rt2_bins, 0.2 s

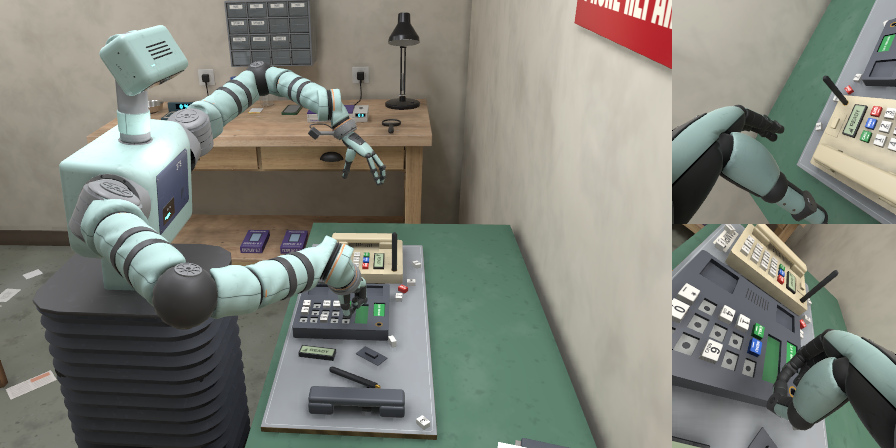R 494 -144 73, 0 0 -100, 42 91 0, 0, tips 15 33 90, 16 43 91, 5 36 61. L 492 253 216, 0 0 -100, -91 42 0, 81, tips 13 10 103, 18 -89 104, 3 -90 105. Base. Camera 578 -1141 756, -10 90 -43, 99 10 -3

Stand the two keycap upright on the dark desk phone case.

0 135 125 133 128 128 127 255 128 124 129 128 132 129 128 128 128 128 128 128 128 128 128 0 128 128 128 128 128 128 128 128 128 128 128 128
